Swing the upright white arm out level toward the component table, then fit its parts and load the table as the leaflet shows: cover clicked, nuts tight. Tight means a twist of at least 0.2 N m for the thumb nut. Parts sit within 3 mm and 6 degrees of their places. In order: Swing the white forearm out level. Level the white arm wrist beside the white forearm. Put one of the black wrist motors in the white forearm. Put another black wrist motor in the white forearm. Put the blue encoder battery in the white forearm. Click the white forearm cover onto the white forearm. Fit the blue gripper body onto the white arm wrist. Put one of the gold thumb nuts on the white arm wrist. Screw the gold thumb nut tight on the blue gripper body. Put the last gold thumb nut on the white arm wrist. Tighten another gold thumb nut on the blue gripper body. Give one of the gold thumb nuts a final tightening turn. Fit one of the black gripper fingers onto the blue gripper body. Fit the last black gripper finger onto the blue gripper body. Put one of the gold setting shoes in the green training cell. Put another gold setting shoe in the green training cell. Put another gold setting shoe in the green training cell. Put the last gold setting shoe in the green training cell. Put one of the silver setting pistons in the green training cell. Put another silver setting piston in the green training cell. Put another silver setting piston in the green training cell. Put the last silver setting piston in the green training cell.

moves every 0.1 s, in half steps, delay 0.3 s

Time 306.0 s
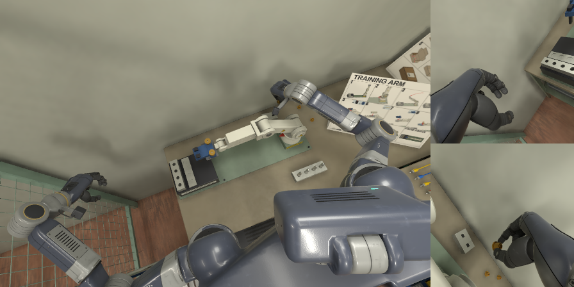C566 R546709387521597515441500581002t515535624i516560625m507545563r490543556l478542551e620687327 L374678283500600500491500400034t515478624i524429625m506429625r490460566l479461560e415661206

R406462470e415466539
R406470465503498499500e415470530
R406476461503496499500e413472523
R408480457501494498500e412474516
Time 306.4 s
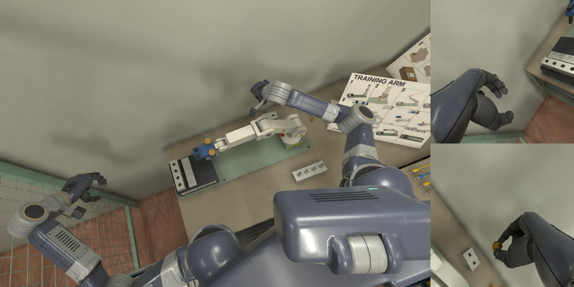C566 R522700380522597515442500581002t515535624i516560625m507545563r490543556l478542551e599677340 L374678283500600500491500400034t515478624i524429625m506429625r490460566l479461560e415661206

R408482455500494500500e411476509
R406484454502494501500e410476502
R406486454503494499500e410478495
R408496457e409480488
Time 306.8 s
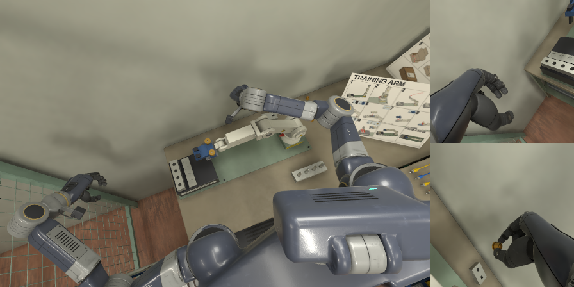C566 R501695371522596517439500579002t515535624i516560625m507545563r490543556l478542551e580671344 L374678283500600500491500400034t515478624i524429625m506429625r490460566l479461560e415661206

R408506457502496501500
R409518460
R409526460500498500500
R410530460
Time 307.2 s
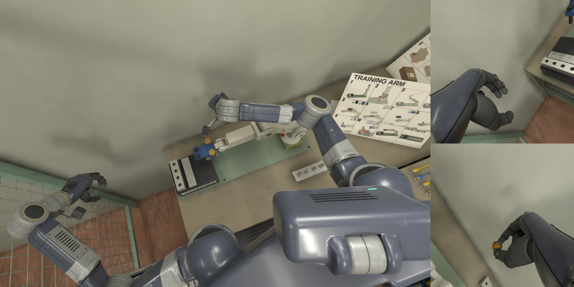C566 R482694363523596518437500578002t515535624i516560625m507545563r490543556l478542551e565668343 L374678283500600500491500400034t515478624i524429625m506429625r490460566l479461560e415661206

R409532460e417490455
R408532461501498503500
R410530460
R419538460501496503500
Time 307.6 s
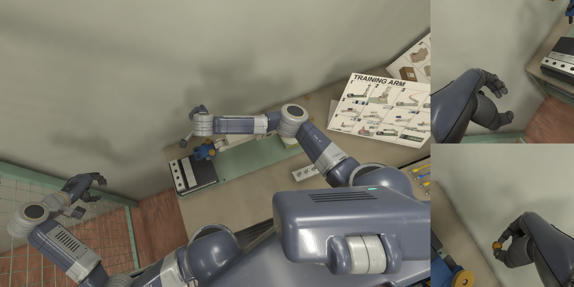C566 R459701354523596518436501577002t515535624i516560625m507545563r490543556l478542551e542666333 L374678283500600500491500400034t515478624i524429625m506429625r490460566l479461560e415661206

R430546456501494503500
R449562453501490503500
R467576451498488504500
R481586450498486504500
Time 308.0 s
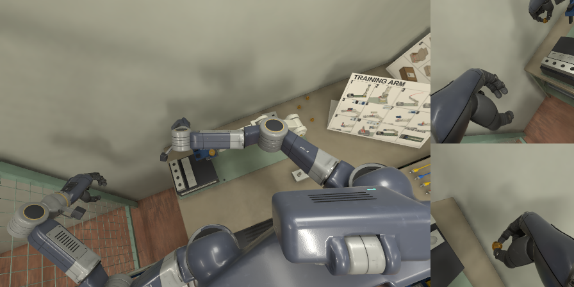C566 R442708346522596519434501575002t515535624i516560625m507545563r490543556l478542551e529666323 L374678283500600500491500400034t515478624i524429625m506429625r490460566l479461560e415661206

R485588450498486504500e495536476
R489582456498486504500
R491572465498490504500
R496552479499494502500
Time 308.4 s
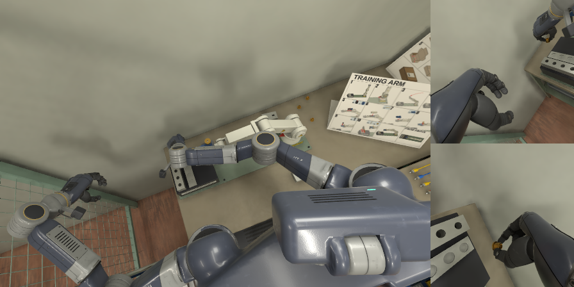C566 R434728334519596520427500568002t515535624i516560625m507545563r490543556l478542551e523674313 L374678283500600500491500400034t515478624i524429625m506429625r490460566l479461560e415661206

R500530491
R503512497
hold
hold
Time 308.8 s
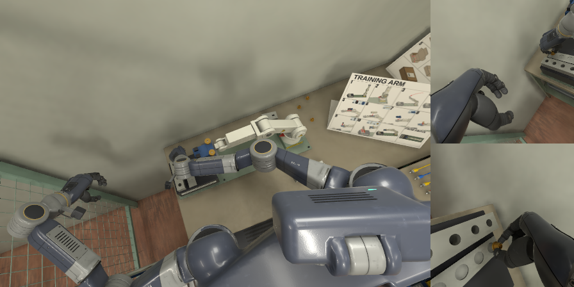C566 R432740329517597520423500564002t515535624i516560625m507545563r490543556l478542551e523679309 L374678283500600500491500400034t515478624i524429625m506429625r490460566l479461560e415661206

hold
hold
R504500500502500501500
R505500498506500501500
R505504498
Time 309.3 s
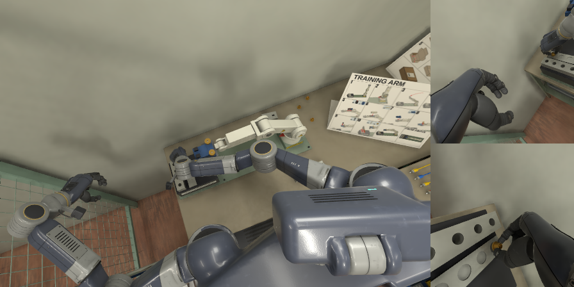C566 R432741329517597520423500564002t515535624i516560625m507545563r490543556l478542551e523679309 L374678283500600500491500400034t515478624i524429625m506429625r490460566l479461560e415661206

R505504498
R504506500t503511497
hold
R503502499
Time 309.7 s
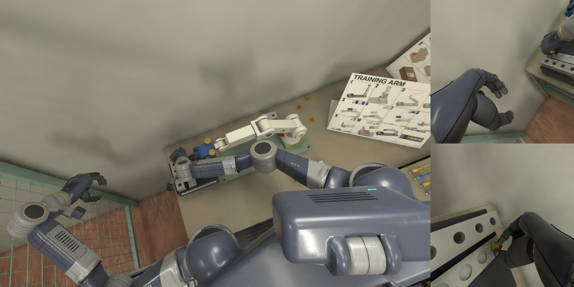C566 R433742329516596523423498564002t515535624i516560625m507545563r490543556l478542551e523680309 L374678283500600500491500400034t515478624i524429625m506429625r490460566l479461560e415661206

hold
hold
hold
Rt500505498i501495498
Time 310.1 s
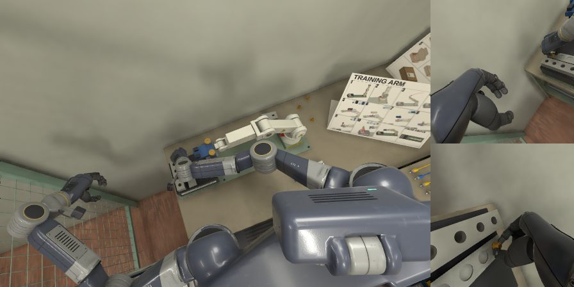C566 R432742329517596523423498564002t517535624i516560625m507545563r490543556l478542551e523680308 L374678283500600500491500400034t515478624i524429625m506429625r490460566l479461560e415661206

Rt500499500i500499500
Rt500498500i500501500
Rt500498500i499503500
Rt500497500i499504500
Rt500494500i500504500m500500502r500499502l500499501
Rt499495500i500502500m500501504r500496503l501498505
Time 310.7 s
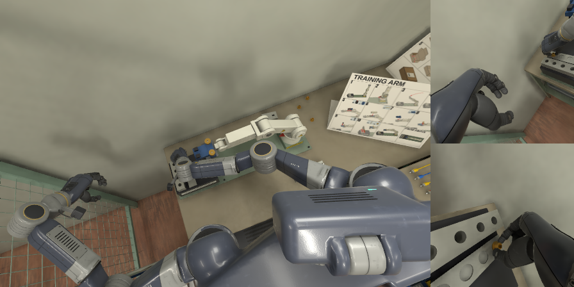C566 R432742329517596523423498564005t516533625i516562625m507545563r490543556l478542551e523680308 L374678283500600500491500400034t515478624i524429625m506429625r490460566l479461560e415661206

Rm500499504r500499505l500499503
Rt499499500m499498507r500499504l501498505
Rm499499506r500501505l500500503
R505492498i500501500m499501504
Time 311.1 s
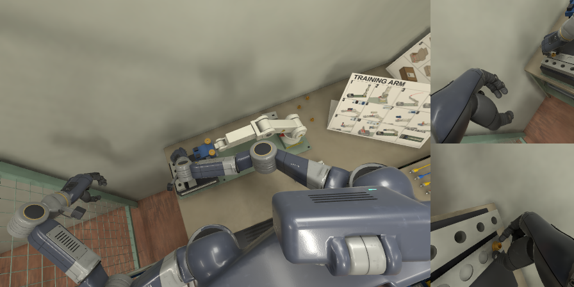C566 R432742329517596523423498564012t516528624i515566625m507545565r490541558l478541552e523680308 L374678283500600500491500400034t515478624i524429625m506429625r490460566l479461560e415661206

R504482500m500500502r500500503l500500502
R505462504503498499500m500500502
R507438510503496499500
R507416518503494497500r500500501l500499501
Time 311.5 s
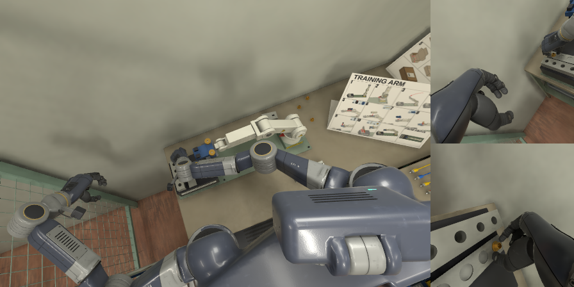C566 R433742329516596523423498564013t515527624i515567625m506544572r490541564l478540557e523680309 L374678283500600500491500400034t515478624i524429625m506429625r490460566l479461560e415661206

R510402526504492495500m500500501e504454530
R512396532505490493500l501500501
R513394534507490494500
R518398534506490496500
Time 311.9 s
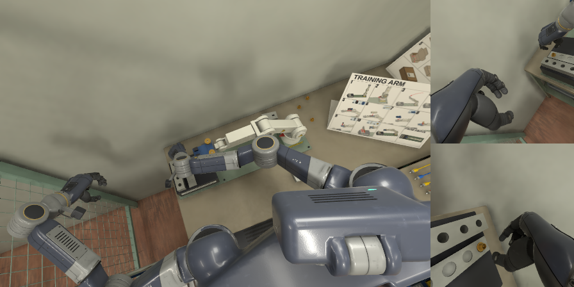C566 R433727333517595526421498561013t515527624i515567625m506544573r490541565l478539559e525674315 L374678283500600500491500400034t515478624i524429625m506429625r490460566l479461560e415661206

R526408535506492496500
R544428539503494497500e533472539
R567454541501496498500e554488552
R587476545e574504559
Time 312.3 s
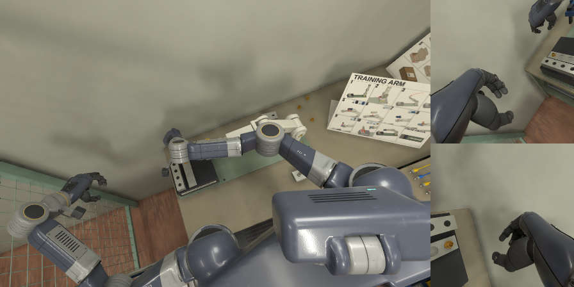C566 R436705341518593531417498555013t515527624i515567625m506544574r490541566l479539560e528665322 L374678283501600500491500400034t515478624i524429625m506429625r490460566l479461560e415661206

R597492547498498499500e584514557
R602498547e591516551
R603498548
R603498548498500499500
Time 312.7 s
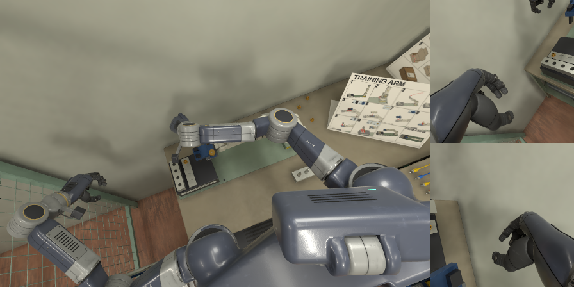C566 R449696349518593533415498553013t515527624i515567625m506544574r490541566l479539560e539664331 L374678283501600500491500400034t515478624i524429625m506429625r490460566l479461560e415661206

R602498547497500501500
R602498545497500501500e597516519
R604500546e597512512
R603506543498498499500e597518503
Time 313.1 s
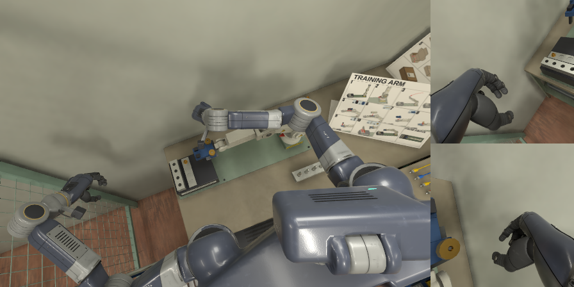C566 R473696361518593532415498552013t515527624i515567625m506544574r490541566l479539560e565669342 L374678283501600500491500400034t515478624i524429625m506429625r490460566l479461560e415661206

R605514540e595526494
R604518537497498501500e597530484
R605524535496496500500e594530476
R605526534e593530469
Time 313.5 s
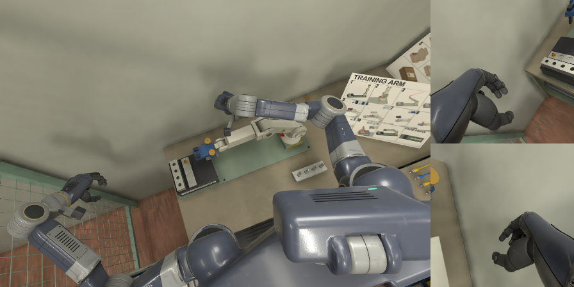C566 R493696370517593532414498551013t515527624i515567625m506544574r490541566l479539560e582672344 L374678283501600500491500400034t515478624i524429625m506429625r490460566l479461560e415661206

R605526534498496499500e587530462
R604526533497496501500e580528457
R604526533497496501500e576526453
R604528533e566524450
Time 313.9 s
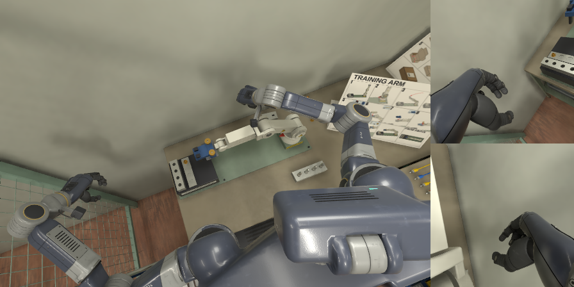C566 R515701378516594530413499550013t515527624i515567625m506544574r490541566l479539560e603679339 L374678283500600500491500400034t515478624i524429625m506429625r490460566l479461560e415661206

R603530535497498501500e557522451
R598538537497496501500e547522453
R589552537e535526456
R579564535497498501500
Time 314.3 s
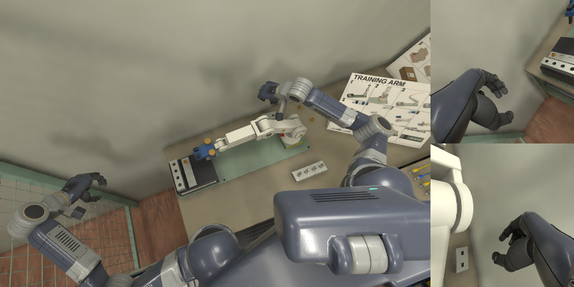C566 R540708387515595529412499547013t515527624i515567625m506544574r490541566l479539560e623686326 L374678283500600500491500400034t515478624i524429625m506429625r490460566l479461560e415661206

R570574535497498501500
R567580536497498501500
R567582536497498501500
R567582536497498501500
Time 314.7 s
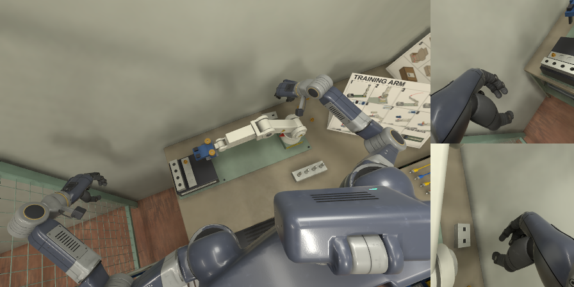C566 R556719394513595528411499545013t515527624i515567625m506544574r490541566l479539560e628690319 L374678283500600500491500400034t515478624i524429625m506429625r490460566l479461560e415661206

R565582535497498501500e491512496
R563580535497498501500e488508503
R562576534e482508512
R551564529500498500500
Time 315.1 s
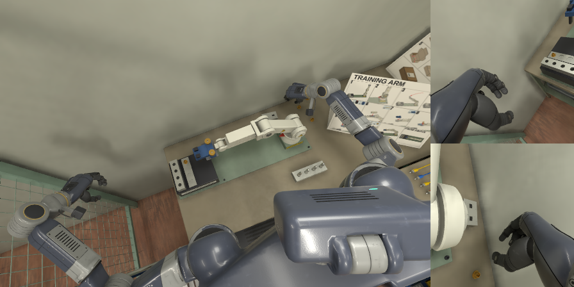C566 R573739403512596525410500543013t515527624i515567625m506544574r490541566l479539560e627697314 L374678283500600500491500400034t515478624i524429625m506429625r490460566l479461560e415661206

R537544521500498500500
R522524510
R508506501500500500500
hold
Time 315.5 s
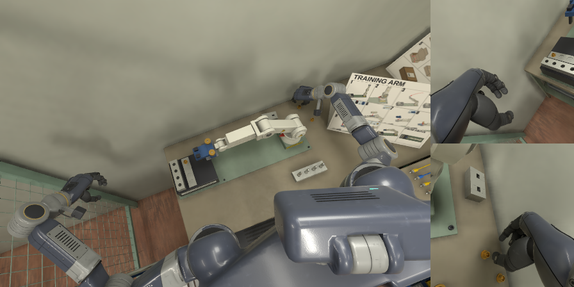C566 R584754410511597524409500542013t515527624i515567625m506544574r490541566l479539560e623698316 L374678283500600500491500400034t515478624i524429625m506429625r490460566l479461560e415661206

R501498498
hold
R503504499
R503510499
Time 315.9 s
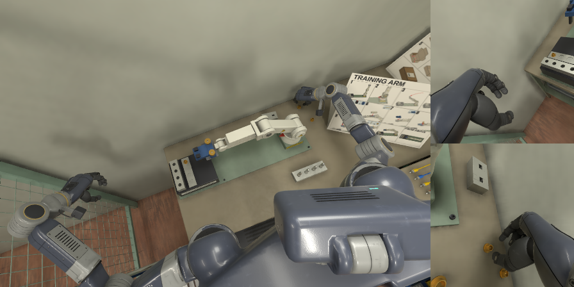C566 R586756411511597523409500542013t515527624i515567625m506544574r490541566l479539560e623698316 L374678283500600500491500400034t515478624i524429625m506429625r490460566l479461560e415661206

R500518500
R500526500
R501526498
R501520498
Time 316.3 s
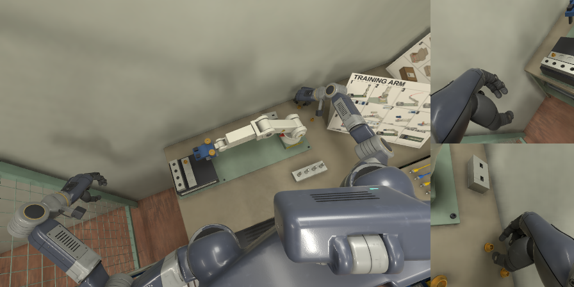C566 R586758411511597523409500542013t515527624i515567625m506544574r490541566l479539560e622699317 L374678283500600500491500400034t515478624i524429625m506429625r490460566l479461560e415661206

R501512498
R501504498
hold
Rt500504500i500496500
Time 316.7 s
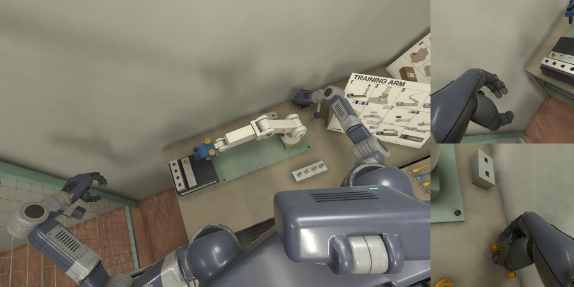C566 R586763411511597523409500542013t515527624i515567625m506544574r490541566l479539560e620700317 L374678283500600500491500400034t515478624i524429625m506429625r490460566l479461560e415661206

Rt500505500i500495500
Rt500505500i500495500
Rt500505500i501494500
Rt500505500i501494500
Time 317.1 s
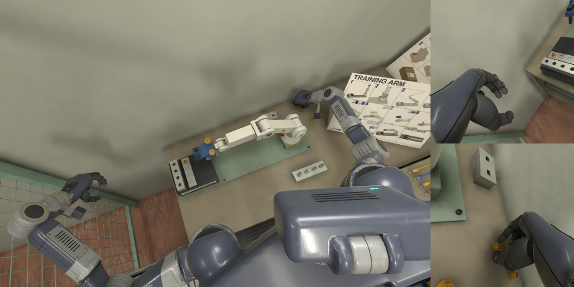C566 R586764411511597523409500542008t515530624i515564626m506544574r490541566l479539560e620700317 L374678283500600500491500400034t515478624i524429625m506429625r490460566l479461560e415661206

Rt500501500i500498500
Rt500504498i500495498m500500499l500500499
Rt501509497i501491497m500500497r500500497l500500497
Rt501512496i502489496
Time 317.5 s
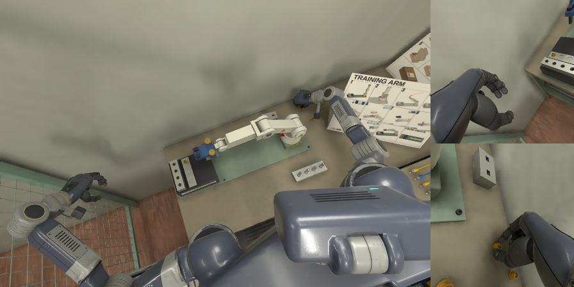C566 R586763411511597524409500542004t515533625i516560626m506544574r490541566l479539560e620700317 L374678283500600500491500400034t515478624i524429625m506429625r490460566l479461560e415661206

Rm500500497r500500497l501500497
Rt501512496i502489496m500500497r500500497
Rm500500497l500500498
Rm500500497r500500497l500500498
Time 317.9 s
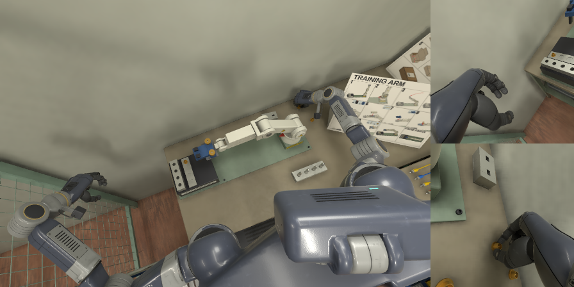C566 R586764411511597523409500542002t515534624i516559625m506544572r490541563l479540557e620700317 L374678283500600500491500400034t515478624i524429625m506429625r490460566l479461560e415661206

hold
Rm500500497r500501497l500501498
hold
R499498497t501511497m500500497r499501498l500501498
hold
R501500498
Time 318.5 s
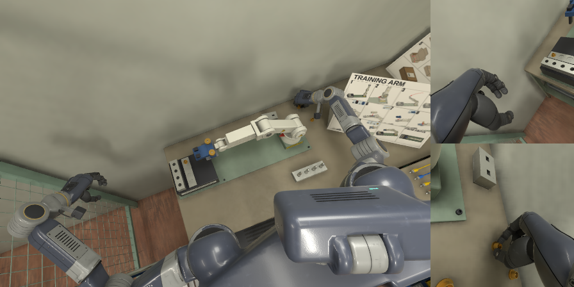C566 R586764411511597523409500542002t516535624i516559625m506544566r490541558l479540553e620700317 L374678283500600500491500400034t515478624i524429625m506429625r490460566l479461560e415661206

Rm500501498r500501499l500501499
hold
R499494497
R497484497
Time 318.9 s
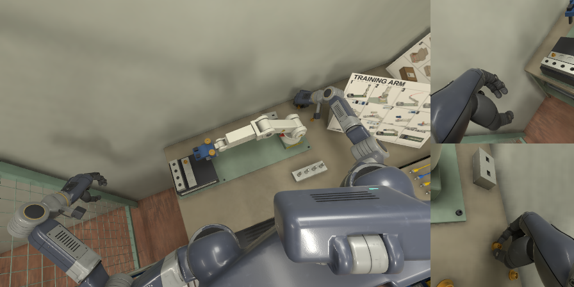C566 R586764411511597523409500542002t516534624i516559625m506544564r490542557l478541552e620700317 L374678283500600500491500400034t515478624i524429625m506429625r490460566l479461560e415661206

R490466489499498502500
R478444480497496501500e522486494
R465426471496494500500e526480496
R454418466495494502500e522478499
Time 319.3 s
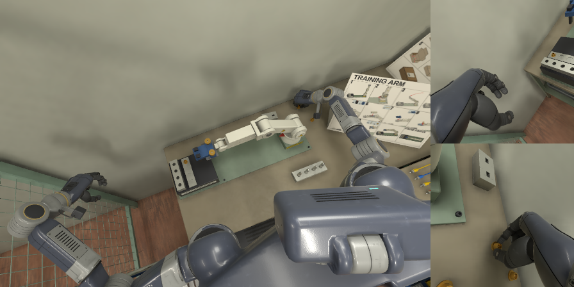C566 R585761411511597523409500542003t516534624i516559625m506545562r490542556l478542551e621700316 L374678283500600500491500400034t515478624i524429625m506429625r490460566l479461560e415661206

R449416462494492504500e518478504
R448416459495492502500e514476508
R447414461495492502500e510474513
R447416461495492502500e507472518
